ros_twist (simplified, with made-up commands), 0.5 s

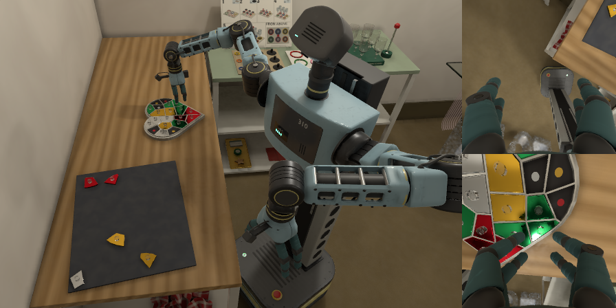R 138 -675 62, -7 3 -100, -34 -94 0, 41, tips 18 -28 131, 19 28 131, -19 26 131, -19 -27 131. L 405 245 285, 0 0 -100, 0 -100 0, 112, tips 19 66 131, 19 -66 131, -19 -66 131, -19 66 131. Base. Camera 754 519 995, -44 -56 -70, -81 58 4

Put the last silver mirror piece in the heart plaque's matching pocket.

right_twist: {linear: {x: 0.143, y: 0.053, z: 0.021}, angular: {x: 0.07, y: 0.09, z: -1.35}}
right_gripper: {position: 0.041}
right_thumb: {thumb_x: 0.000, thumb_y: 0.000, thumb_z: 0.000}
right_index: {index_x: 0.000, index_y: 0.000, index_z: 0.000}
right_middle: {middle_x: 0.000, middle_y: 0.000, middle_z: 0.000}
right_ring: {ring_x: 0.000, ring_y: 0.000, ring_z: 0.000}
left_twist: {linear: {x: 0.000, y: 0.000, z: 0.000}, angular: {x: 0.00, y: 0.00, z: 0.00}}
left_gripper: {position: 0.112}
left_thumb: {thumb_x: 0.000, thumb_y: 0.000, thumb_z: 0.000}
left_index: {index_x: 0.000, index_y: 0.000, index_z: 0.000}
left_middle: {middle_x: 0.000, middle_y: 0.000, middle_z: 0.000}
left_ring: {ring_x: 0.000, ring_y: 0.000, ring_z: 0.000}
cmd_vel: {linear: {x: 0.000, y: 0.000}, angular: {z: 0.000}}
